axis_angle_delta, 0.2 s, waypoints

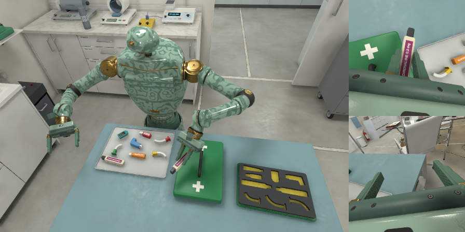R 616 -312 163, 88 41 -23, 42 -91 0, 110. L 591 236 132, 59 -36 -73, -52 -85 0, 25. Base. Camera 1087 321 931, -68 -14 -72, -16 99 -4

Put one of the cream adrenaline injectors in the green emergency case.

right position: 0.0 0.0 0.0
left position: 0.3 4.4 -0.1; rotation: 0.00 0.03 1.00 15.5; gripper: 0.0
base: 0.0 0.0 0.0
